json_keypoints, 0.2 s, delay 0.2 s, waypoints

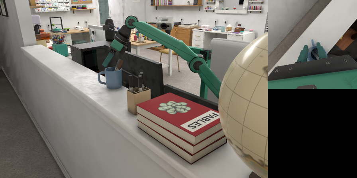R 482 -399 124, 45 -37 -81, -62 -79 2, 30. Camera 950 501 389, -53 -77 -37, -82 58 -4
{"arm": {"points": [428.6, -354.8, 222.0, 497.7, -379.5, 123.8, 466.7, -418.9, 124.7]}}

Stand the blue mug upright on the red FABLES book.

{"arm": {"points": [436.8, -360.5, 212.0, 505.9, -385.4, 113.8, 474.9, -424.7, 114.7]}}
